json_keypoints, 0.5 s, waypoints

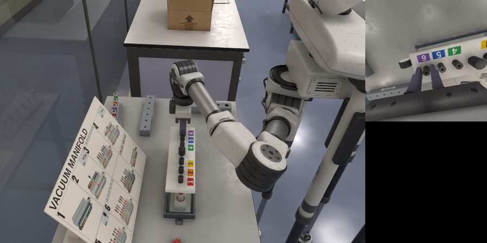R 557 16 147, -1 0 -100, 0 100 0, 21. Base. Camera 559 793 827, 0 -77 -64, -100 -3 3
{"arm": {"points": [558.4, 16.8, 267.1, 557.0, -3.9, 147.2, 557.2, 36.7, 147.1]}, "base": [0.0, 0.0, 0.000]}

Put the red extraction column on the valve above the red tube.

{"arm": {"points": [575.4, 7.9, 326.0, 573.9, -15.8, 206.1, 574.1, 30.6, 205.9]}, "base": [-0.2, 0.0, 0.000]}
